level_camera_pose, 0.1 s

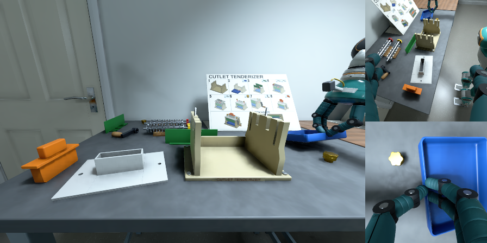R 439 121 348, -26 96 -3, -10 1 100, 0, tips 0 -6 144, 12 7 146, -12 7 146. L -322 -187 136, 79 53 30, 28 13 -95, 126, tips 0 75 145, 12 -74 147, -12 -74 147. Base. Head -4 15. Camera 186, 0 25 97, 100 0 0
R610530337474596497490501600000t500500500i500500500m500500500 L419453284579553530528513405126t500500500i500500500m500500500 B500500500 E500500

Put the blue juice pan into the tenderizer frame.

R607520336474596497490501600000t500532475i500472483m500472483
